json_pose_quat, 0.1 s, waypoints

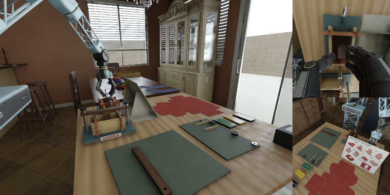R 555 530 161, 4 2 -100, 100 -1 4, 35, tips 0 -29 176, 30 23 177, 0 30 178, -30 24 178. Base. Camera 411 -574 439, 37 88 -29, 92 -40 -4
{"arm": {"position": [0.555, 0.530, 0.161], "rotation": [0.007, 0.710, 0.704, 0.021], "gripper": 0.035, "thumb": [0.000, -0.029, 0.176], "index": [0.030, 0.023, 0.177], "middle": [0.000, 0.030, 0.178], "ring": [-0.030, 0.024, 0.178]}, "base": [0.000, 0.000, 0.000]}

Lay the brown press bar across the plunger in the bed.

{"arm": {"position": [0.557, 0.511, 0.206], "rotation": [0.015, 0.710, 0.703, 0.021], "gripper": 0.046, "thumb": [0.000, -0.035, 0.176], "index": [0.030, 0.032, 0.178], "middle": [0.000, 0.035, 0.178], "ring": [-0.030, 0.032, 0.178]}}
